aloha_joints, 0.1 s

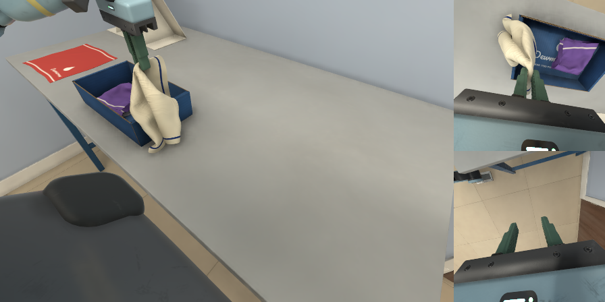R joints 138 58 -78 113 -75 108 -32, 466 -289 152, 1 0 -100, 100 0 1, 46. L joints 154 78 -92 102 98 -113 25, 447 484 174, 4 5 -100, 0 100 5, 10. Torso joints 254. Base. Head 40 47. Camera 220 51 373, 52 44 -73, 64 -77 0
[2.696, 1.366, -1.612, 1.787, 1.709, -1.964, 0.438, 0.09, 2.417, 1.013, -1.363, 1.969, -1.314, 1.876, -0.559, 0.41, 0.254, 0.000, 0.000, 0.000, 0.698, 0.820]

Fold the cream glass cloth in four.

[2.730, 1.322, -1.575, 1.787, 1.687, -2.017, 0.475, 0.05, 2.417, 1.013, -1.363, 1.968, -1.314, 1.876, -0.560, 0.41, 0.254, 0.000, 0.000, 0.000, 0.697, 0.820]
